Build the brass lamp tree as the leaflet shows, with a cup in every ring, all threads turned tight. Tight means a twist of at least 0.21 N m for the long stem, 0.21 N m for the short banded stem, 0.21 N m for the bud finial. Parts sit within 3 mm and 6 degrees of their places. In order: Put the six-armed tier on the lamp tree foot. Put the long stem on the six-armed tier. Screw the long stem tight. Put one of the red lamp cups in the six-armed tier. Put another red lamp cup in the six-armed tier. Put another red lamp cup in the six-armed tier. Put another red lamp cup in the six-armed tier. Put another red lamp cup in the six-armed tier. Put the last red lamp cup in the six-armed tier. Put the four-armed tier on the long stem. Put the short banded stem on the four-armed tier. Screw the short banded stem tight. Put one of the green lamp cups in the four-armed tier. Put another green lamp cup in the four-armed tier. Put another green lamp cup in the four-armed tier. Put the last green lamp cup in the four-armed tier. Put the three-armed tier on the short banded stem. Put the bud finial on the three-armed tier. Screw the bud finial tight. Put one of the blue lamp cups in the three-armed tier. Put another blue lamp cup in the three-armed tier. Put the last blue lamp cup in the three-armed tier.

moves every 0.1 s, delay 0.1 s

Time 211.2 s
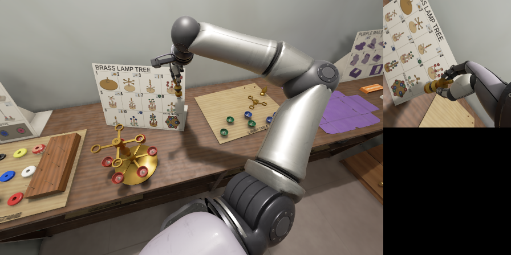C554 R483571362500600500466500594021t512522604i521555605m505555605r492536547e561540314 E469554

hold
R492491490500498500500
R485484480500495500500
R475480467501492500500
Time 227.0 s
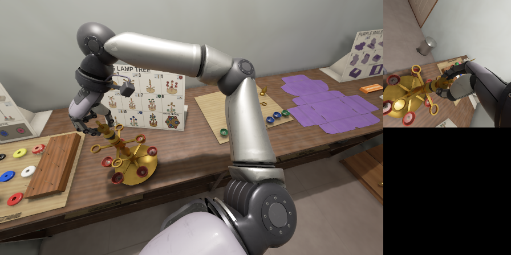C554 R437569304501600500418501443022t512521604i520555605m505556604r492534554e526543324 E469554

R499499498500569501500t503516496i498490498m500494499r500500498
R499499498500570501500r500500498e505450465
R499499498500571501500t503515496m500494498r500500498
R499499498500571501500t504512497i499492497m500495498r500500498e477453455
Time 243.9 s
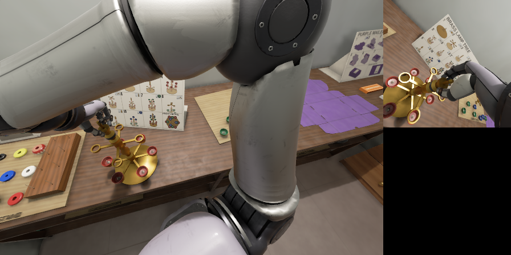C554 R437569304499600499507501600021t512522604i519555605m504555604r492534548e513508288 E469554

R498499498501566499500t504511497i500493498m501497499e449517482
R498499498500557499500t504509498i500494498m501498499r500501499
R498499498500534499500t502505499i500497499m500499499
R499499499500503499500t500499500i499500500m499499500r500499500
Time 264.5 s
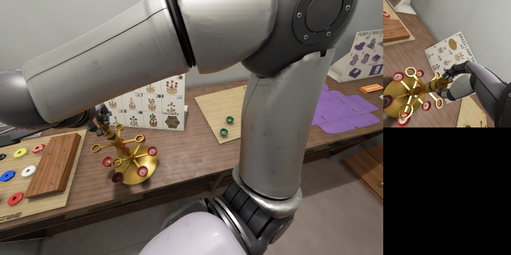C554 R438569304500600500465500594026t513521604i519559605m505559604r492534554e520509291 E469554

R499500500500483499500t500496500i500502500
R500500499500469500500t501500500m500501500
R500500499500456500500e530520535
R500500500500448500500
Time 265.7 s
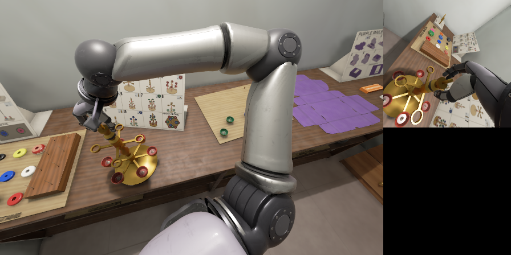C554 R437569304500600500401500512037t513514605i520564606m505564605r492534556e534527314 E469554

hold
Rt500505500i500495500m500495500
hold
Rt500505500i500494500m500495500
Rt500504500i500494500m500495500
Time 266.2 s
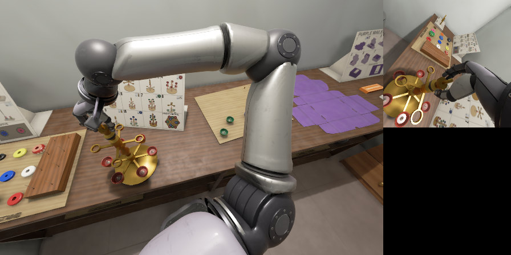C554 R437569304500600500401500512031t513517605i520561606m505561605r492534556e534527314 E469554

Rt500504500i500494500m500495500
Rt500505500i500496500m500495500
Rt500499500i500499500m500495500
Rt500509497i499494498m500496498
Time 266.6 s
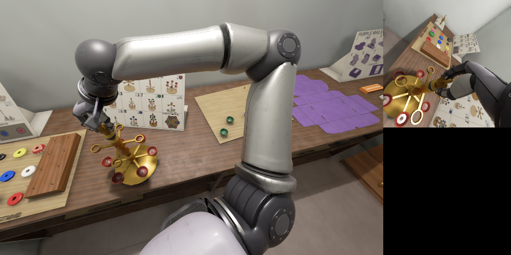C554 R437569304500600500401500512024t513520605i520556606m505555606r492534556e535527314 E469554

Rt502526491i498485495m499489495r500500498
Rt503533487i497483494m499487493
R500499499t504531487r500500497
Rt504531487i497482494m500486494
Rr500500498
Rt504532486i498481493m499485493r500500498
Rm499485493r500500498
Rr500500498
R499499499500501500500r500500498
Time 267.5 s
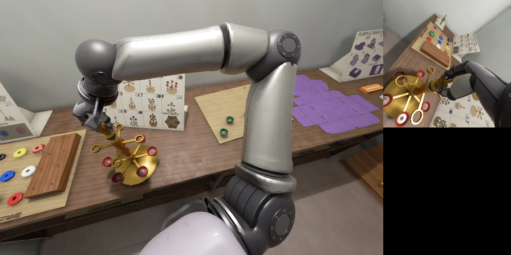C554 R437569304500600500401500512020t513523604i520555606m505554605r492534551e534527314 E469554

R499499499500508500500
R499499499500516500500r500501498
R500499499500522500500
R500499499500525500500t506534484i497481493m499484493e495482484
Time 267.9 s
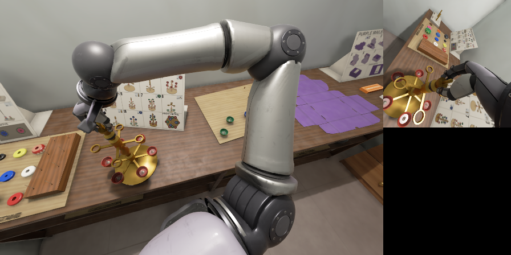C554 R437569304500600499403500523019t511522604i521555606m505554605r492535548e534525313 E469554

R500499499501525500500t508537481i496479491m499482491r500501499
R500499500501526500500t510540477i496478490m499480489
R500499500500526500500t512540478r500501499
R500499500500525499500t514540478i499477490
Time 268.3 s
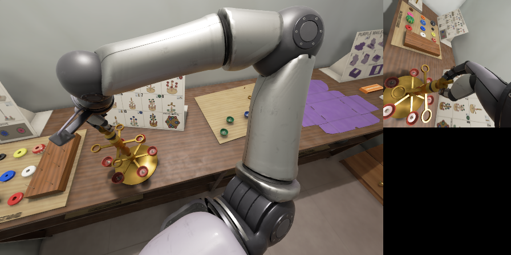C554 R437569304500600500413500550018t505523603i516555605m504554605r492536547e533519307 E469554

R500499499500498500500t516540478i502476490m501481491
Rm502486493
Ri495475489m502491496
hold
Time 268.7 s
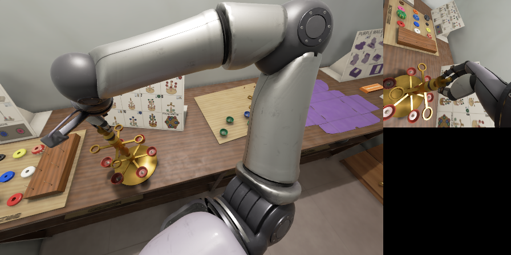C554 R438569304499600500416500554014t511525604i520556606m504547603r492536547e531517304 E469554

hold
R498499497500500500500
hold
hold
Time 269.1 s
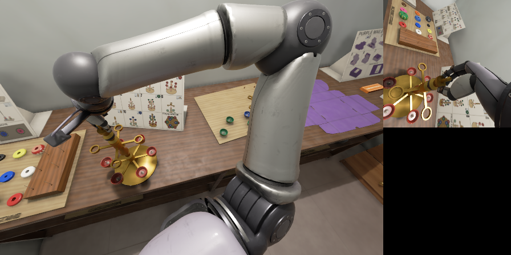C554 R438569305499600500415500553014t511525604i520556606m505548603r492536547e532517305 E469554

Ri496473488
R499500499500500500500
hold
hold
hold
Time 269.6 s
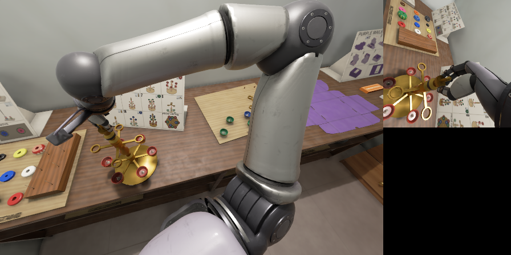C554 R438569305499600500416499554014t512525604i521556606m505547603r492536547e533517305 E469554

hold
R499500499500500500500
hold
Rt510539477i495472487m500492496
hold
Rt507527489i496481493m500495498
Rt501507498i500495499m500499499
Rt499499500i501501500m500501500
Rt499498500i502502500m500502500
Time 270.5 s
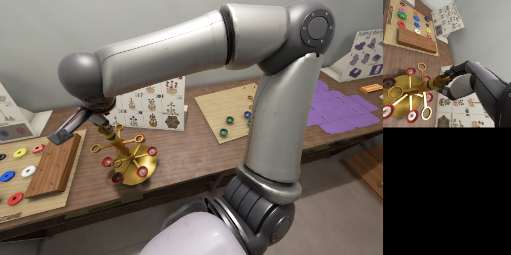C554 R438569306499600500416499554015t512524604i520556606m505547603r492536547e533517305 E469554

Rt500498499i501503499m500503500
Rt500496500i500504500m500506501r500500501
Rt501488500i499511500m500518502r500499504
Rt501490501i499508500m500521502
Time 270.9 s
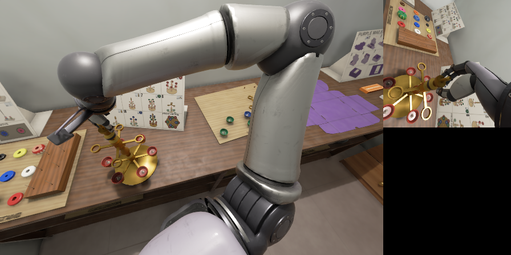C554 R438569306499600500416499554022t512521604i521560606m505551603r492536547e533517305 E469554

Rm500512501r500499504
Rt500498500i499500499m500503500r500499504
R499499499r500499504
R497499495500498499500t500501500r500499503
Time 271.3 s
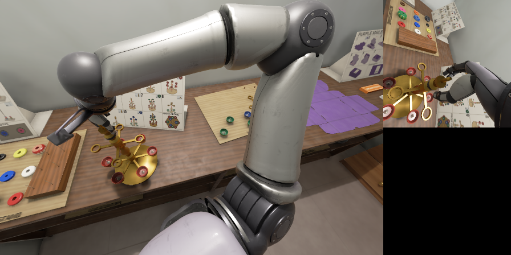C554 R438569306499600500416499554044t513511604i520567605m505568605r492535552e533517305 E469554

R496499493
R496500494500498499500r500500501
hold
hold
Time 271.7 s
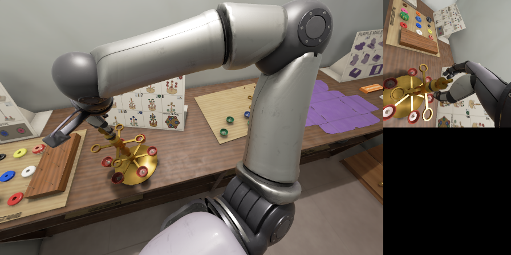C554 R437569304500600500415500552043t513512604i520567605m505567605r492534555e532517305 E469554

hold
R500499499
hold
hold
R500499499500501500500
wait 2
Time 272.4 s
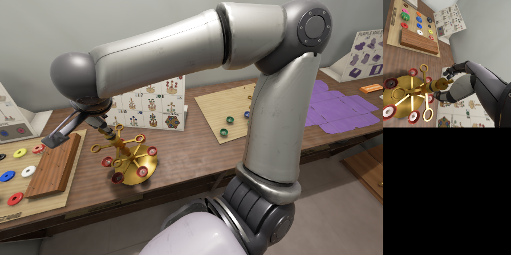C554 R437569304500600500415500552043t513512604i520567605m505567605r492534555e532517305 E469554

hold
Rt500504500i500499500m500499500
Rt501515498i500493500m500493499r500500499
Rt500505500i500498500m500498500r500499500
Rt501516497i499491499m500491499r500500498
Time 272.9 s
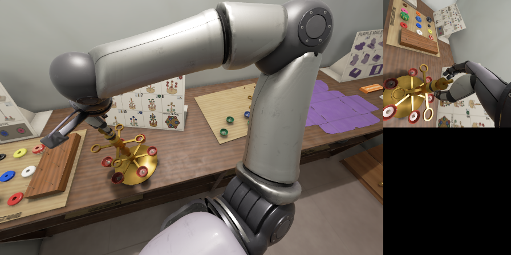C554 R437569304500600500415500553036t513517604i520565605m505565605r492534555e532517305 E469554

Rt499493501i500502500m500501501r500500501
hold
R499500500501493500500t499490501
R499500500501479499500t500496500
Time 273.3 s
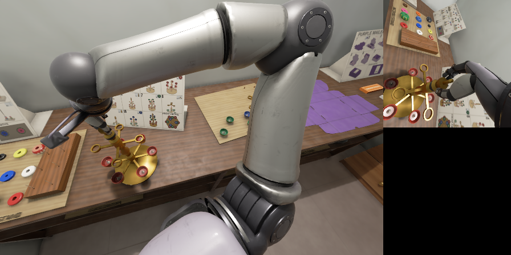C554 R437569304500600500415500553033t512517604i520563605m505562605r492534555e532517305 E469554

R500500500500467500500t500499500
R500499500500460500500t501501500e507533530
R500499501500466500500
R499500500500479500500
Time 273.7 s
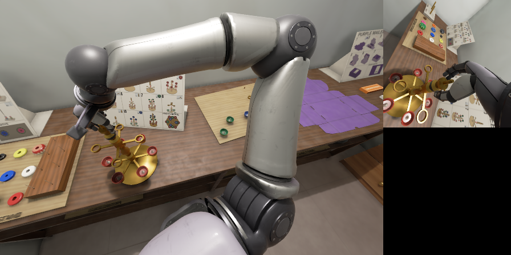C554 R438569304500600500403500524038t512514605i520564605m505564605r492534556e534523311 E469554

hold
R499499498500497500500
hold
hold
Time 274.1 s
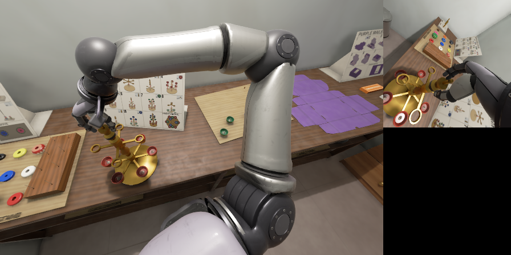C554 R437569304500600501400500506037t513514605i520564605m505564605r492534556e534528315 E469554

Rt500505500i500496500m500495500
hold
Rt500505500i500496500m500495500
Rt500505500i500496500m500495500
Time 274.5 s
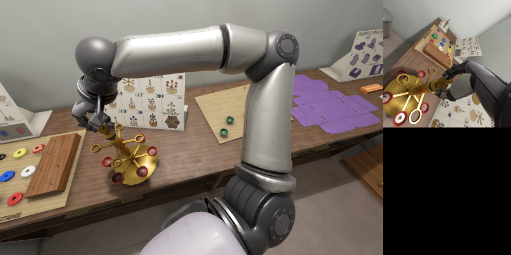C554 R437569304500600500400500505030t513518605i520561605m505560605r492534556e534528315 E469554

Rt500505500i500496500m500495500
Rt500505500i500496500m500495500
Rt500500499i500496500m500500499
Rt500508498i500498500m500495498
Rt502525491i499490497m500488495r500500498
R500500499t504538483i498483494m499481492
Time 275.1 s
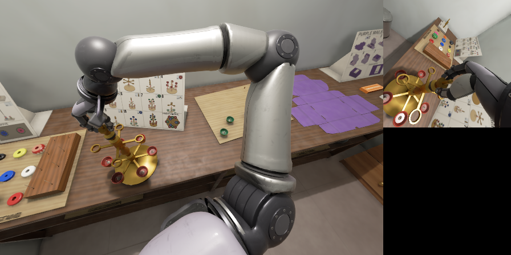C554 R437569304500600500400500505023t513521605i520557605m505556605r492534556e534528315 E469554

Rt504537482r500500497
Ri497483493m499481491
Rr500500498
Rt503530487i498486495m500484493r500500498
Rt504532486i499485495r500500498
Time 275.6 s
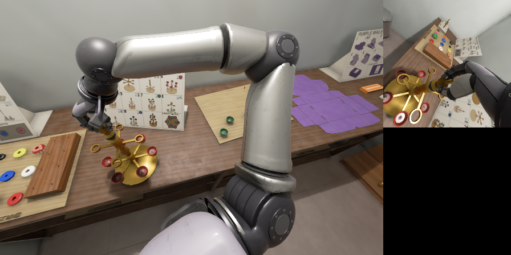C554 R438569304500600500400500505020t513523604i519556605m504555605r492534552e534528315 E469554

Rt504535482i498483494m500481491r500500498
Rt503530487i498486495m500484493r500500498
Rr500500498
R499500498r500501498
R498500498
hold
Rt503532485i498485495r500501499
Rt504536482i497483494m500481491
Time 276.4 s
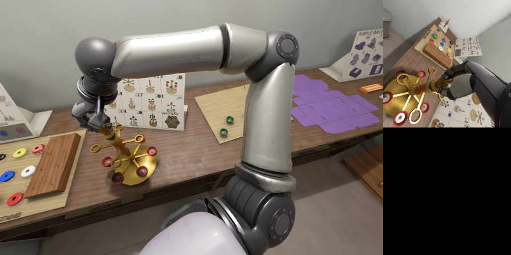C554 R437569304500600500400500505020t513523604i520556605m505555605r492535548e534528315 E469554

Rt505539479i497481493m499480490r500501499
Rt505540477i497480492m498479489
R499500497500501500500
R498500498500508500500
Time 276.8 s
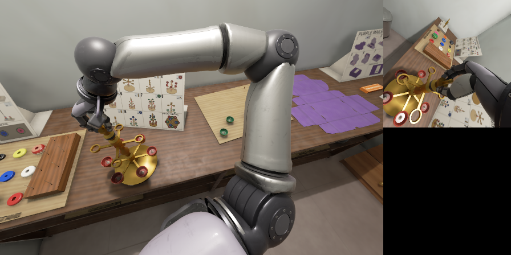C554 R437569304500600500400500505019t513524604i519556605m504555605r492536547e534528315 E469554

R498500499500516500500
R498500499500522500500
R498500500500523500500
R499500500500520500500e497486487
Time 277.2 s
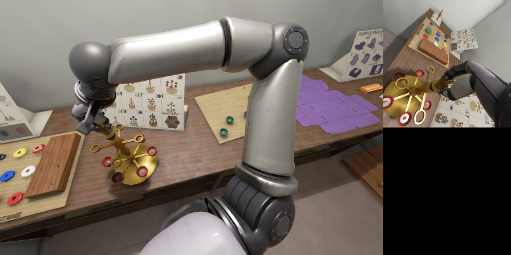C554 R437569304500600500403500523019t508523604i519555605m504555605r492536547e534524312 E469554

R499500501500515500500t511541477m500478489
R499499501501511500500
R500499501501509500500t514540477i498483493
R500500501500509500500
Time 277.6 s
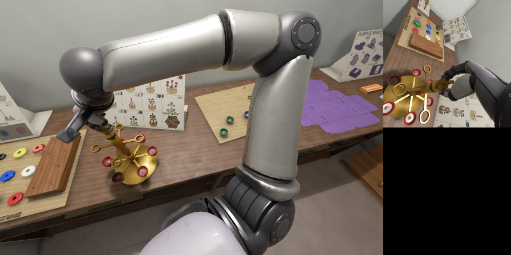C554 R437569304500600500408500539019t506524604i520554604m508556605r492536547e533520308 E469554

R500500500500509500500t515541477m496477488
R499500500500509500500
R499499501500508500500t517541477i497483493m496476488
R500500500500499500500
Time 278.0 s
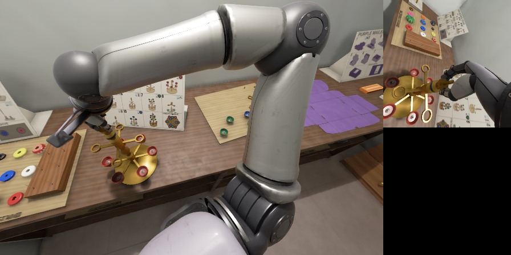C554 R437569304500600500412500548018t505524603i520553604m508556605r492536547e532518306 E469554

Rt519541476
hold
hold
Rt519541475i496482492m499477488
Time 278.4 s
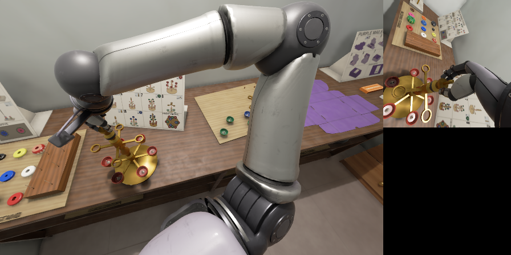C554 R437569304500600500411500545018t506524604i521553604m505556605r492536547e533518306 E469554

Rt516535482i497485494m499481491
Rt507514496i498494498m500492497
Rt500499500i500501500m501500500
R499499499t500498500i499502500m501502500
R499498499t500497500i500503500m500503500
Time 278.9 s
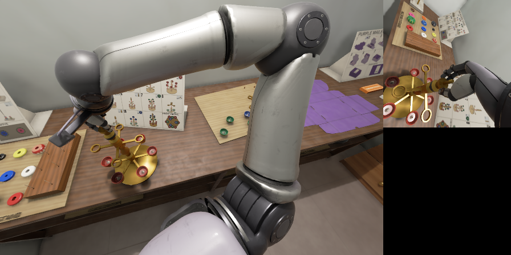C554 R437569304500600500411500545020t506523604i522555605m505556606r492536547e533518306 E469554

R499493499t501497500i500503500m500504500
R499487499t504489500i500511500m500510500r500499503
R499473499t505491501i499509501m500507500r500499504
R501459500t504495501i499505501r500500505
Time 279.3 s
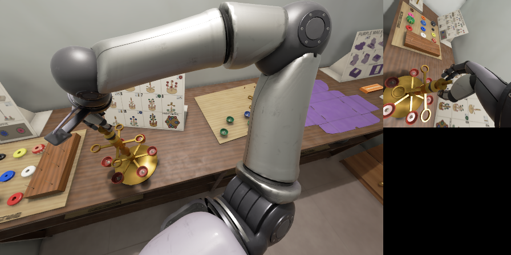C554 R437567304500600500411500546031t507518604i522560605m505562606r492536547e533518305 E469554

R511451503500496500500t503499500r500499505e511501499
R523452507500490500500t502498500i499502500m500502500r500499504e522508506
R538471514500484500500t501495500i499505500m500505500r500499503e536519515
R549494519500480500500t501496500e547530519
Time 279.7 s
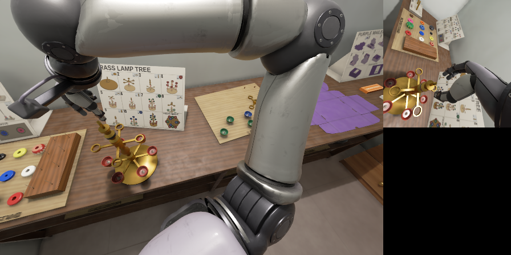C554 R440552305500600500409500542041t512512604i520566606m505566606r492534554e536517305 E469554

R555516520500477499500
R556529520500477499500
R554536519500477499500
R553539519500478499500
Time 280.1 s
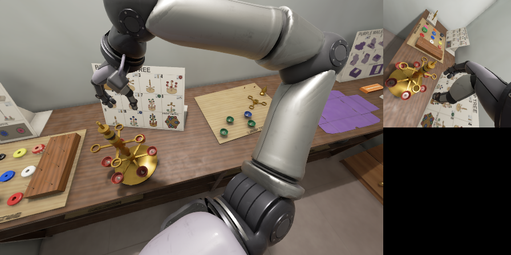C554 R458554311500600500402500518050t513508604i520570606m505571606r492534555e553529311 E469554

R552540518500478499500
R552540518500478500500
R552540518500478500500
R552541519500477499500
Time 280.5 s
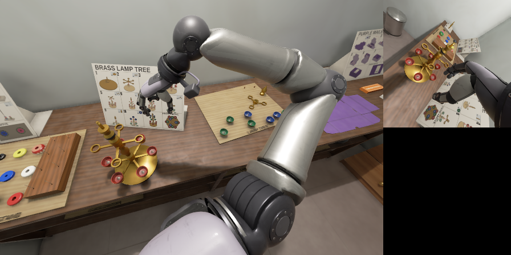C554 R476568318500600500400500492050t513508604i520570606m505571606r492534555e569546312 E469554

R552541519500477499500
R552540519500478499500
R552540519500478499500
R552540519500478500500
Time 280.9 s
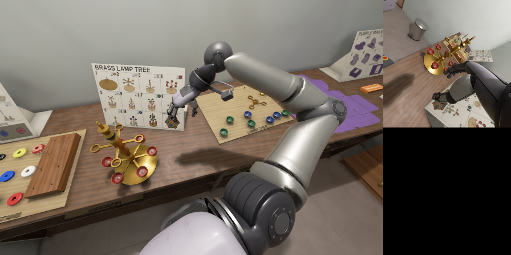C554 R494582325500600500406500467050t513508604i520570606m505571606r492534555e580560307 E469554

R552540519500478499500
R552540519500478499500
R552541519500478499500
R552542519501478499500
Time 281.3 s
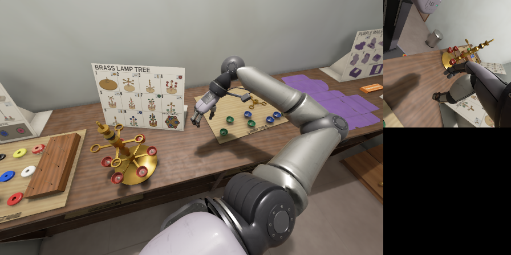C554 R512596332500600500417500444050t513508604i520570606m505571606r492534555e585568302 E469554

R551543518501478499500
R549543518501479499500
R540540515500482499500
R530536511500487499500
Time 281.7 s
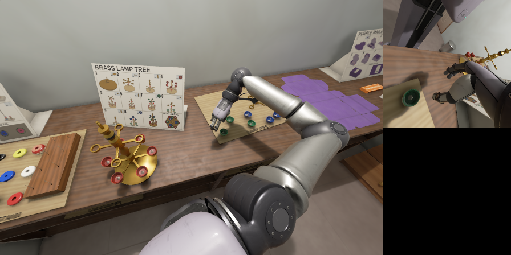C554 R530610338500600500434500425050t513508604i520570606m505571606r492534555e587572300 E469554

R517525506
hold
R501504501501499500500
R499500500
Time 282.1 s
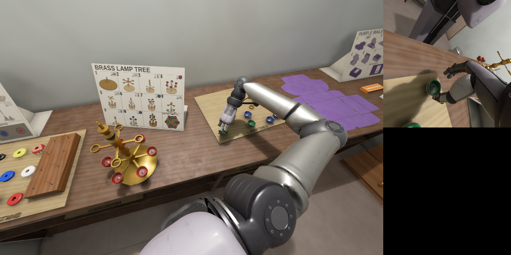C554 R538620341500600499443499418050t513508604i520570606m505571606r492534555e586572300 E469554

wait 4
R499499500
hold
hold
R500499500
hold
hold
hold
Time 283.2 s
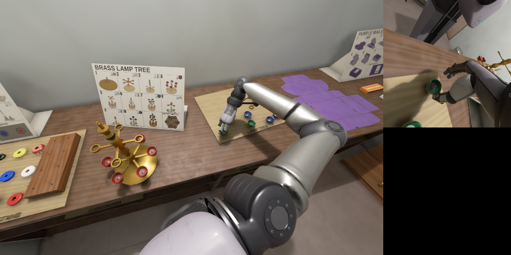C554 R538620342500600500444500417050t513508604i520570606m505571606r492534555e586572300 E469554

R499509500t500506500i500496500m500495500
R499518501
R499522501t500506500i500496500m500495500
R499520501t500504500i500495500m500494500
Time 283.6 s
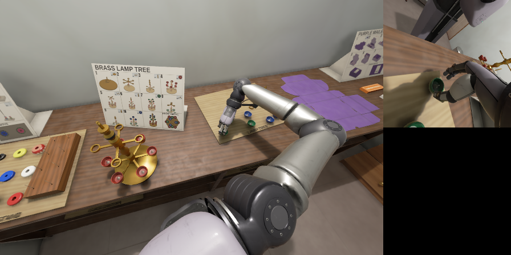C554 R538624342500600500444500417042t513513604i520567606m505567606r492534555e586572301 E469554

R499513500t500504500i500495500m500494500
Rt500504500i500494500m500494500
Rt500499500i500498500m501499500
Rt500504499i500497499m500498499
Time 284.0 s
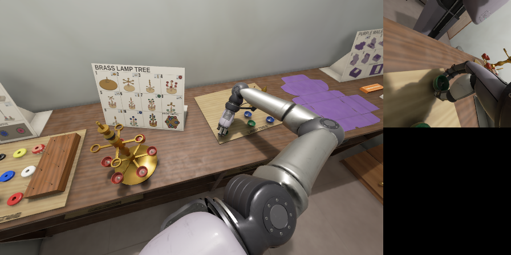C554 R538628342500600500444500417035t513515605i520563606m505562606r492534555e585572301 E469554

Rt501509499i500496499m500496499r500500498
Rt501513498i500495499m500495498
Rr500500497
R499498499t501512498i499493499m500494498
R499493499r500500498
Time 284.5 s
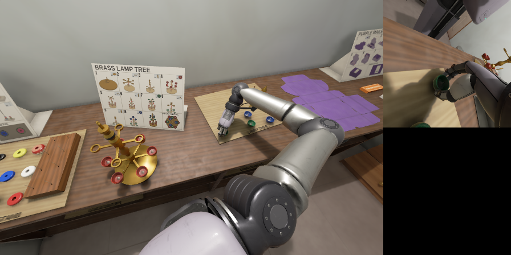C554 R538628342500600500444500417033t513516604i520562605m505561605r492534553e585572301 E469554

R498484499r500500498
R492470497500504500500r500500498
R483459494500508499500
R471453489500515499500r500500498
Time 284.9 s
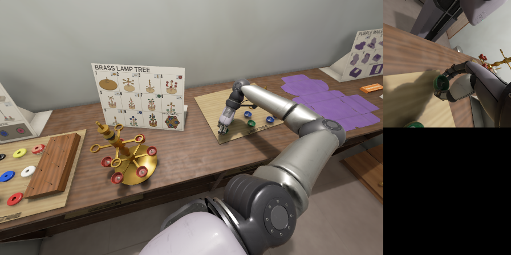C554 R536622342500600500442500419033t513516604i520562605m505561605r492534550e586572301 E469554

R462453485500519500500
R456455483500523500500
R453457483500524501500r500501499
R453459483500525500500
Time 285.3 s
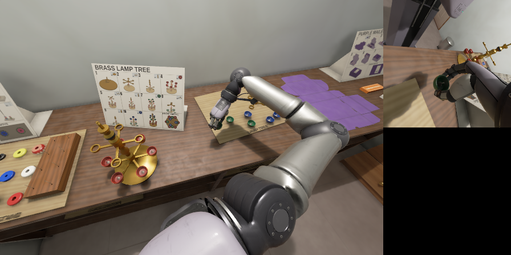C554 R524607337501600501425501434033t513516604i520562605m505561605r492534549e587572300 E469554

R452461483499525501500
R452461482499525501500r500501499
R452462482499525501500
R453462482500525500500
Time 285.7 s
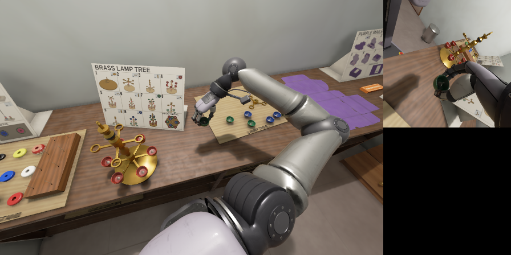C554 R508593331501600500409501458033t513516604i520562605m505561605r492535548e585569302 E469554

R453462482500525500500
R453462482500525501500e482477516
R452462482500524501500e478472517
R452462483500524501500
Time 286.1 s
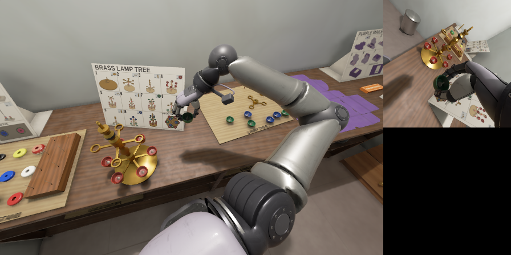C554 R492580326501600500401501486033t513516604i520562605m505561605r492536547e581561306 E469554

R452462483500525501500
R453462482500525501500
R453462482500525501500
R453462482500525501500
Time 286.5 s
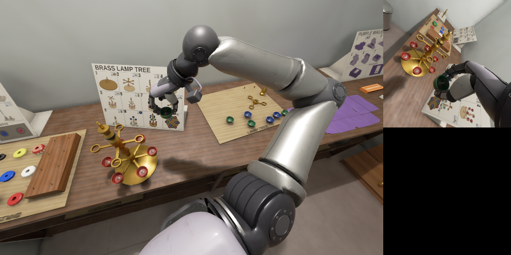C554 R476568320501600500401501515033t513516604i520562605m505561605r492536547e571548311 E469554

R452462482500525501500
R452462482500525501500
R452462482500525500500e449454487
R453462482500525500500
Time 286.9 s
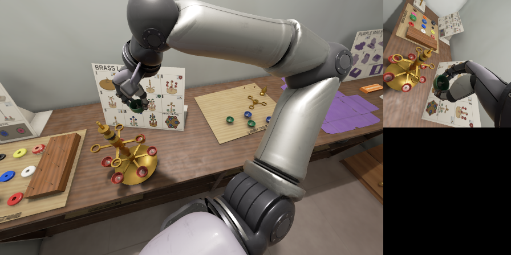C554 R460555314501600500410501543033t513516604i520562605m505561605r492536547e556531311 E469554

R452463482500525501500
R452466482501524501500
R452471482501524501500
R453482482501524500500e442477469
